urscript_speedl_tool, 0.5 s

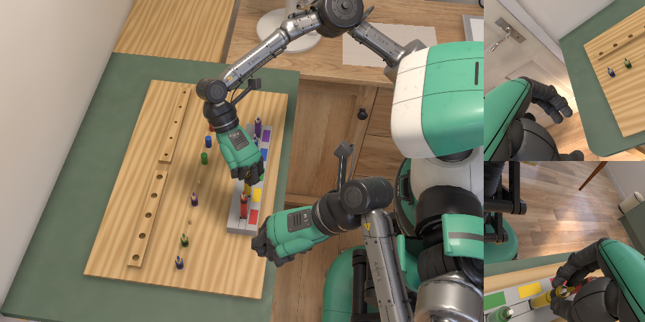R 11 1002 719, 0 100 0, 60 0 -80, 8, tips 15 36 124, 24 59 125, 6 58 125, -10 43 56, -22 42 51. L 74 841 443, 1 100 1, 100 -1 -1, 42, tips 15 -18 124, 23 -75 125, 6 -75 125, -10 -40 66, -21 -39 59. Base. Camera 1121, 0 80 60, 100 0 0

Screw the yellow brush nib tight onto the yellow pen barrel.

speedl(in_tool([0.000, -0.001, 0.002, 0.00, 0.00, 1.81]), a=5) # right
rq_move(255) # right
set_thumb([0.000, 0.000, 0.000]) # right
set_index([0.000, 0.000, 0.000]) # right
set_middle([0.000, 0.000, 0.000]) # right
set_ring([0.000, 0.000, 0.000]) # right
set_little([0.000, 0.000, 0.000]) # right
speedl(in_tool([0.000, 0.000, 0.000, 0.00, 0.00, 0.00]), a=5) # left
rq_move(144) # left
set_thumb([0.000, 0.000, 0.000]) # left
set_index([0.000, 0.000, 0.000]) # left
set_middle([0.000, 0.000, 0.000]) # left
set_ring([0.000, 0.000, 0.000]) # left
set_little([0.000, 0.000, 0.000]) # left
set_base([0.000, 0.000, 0.000])
